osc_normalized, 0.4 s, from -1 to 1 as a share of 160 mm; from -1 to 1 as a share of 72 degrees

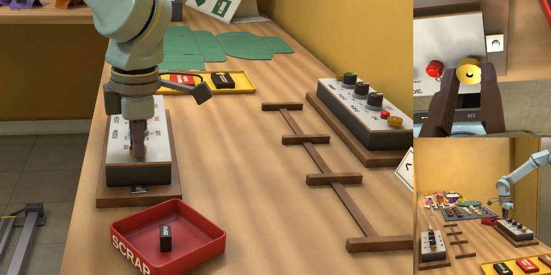R 561 -127 81, 1 1 -100, 12 -99 -1, 23. Camera 571 -777 398, 12 90 -42, 99 -12 3

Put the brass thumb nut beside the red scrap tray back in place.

[0.031, -0.008, 0.026, -0.002, -0.005, 0.257, -0.06]
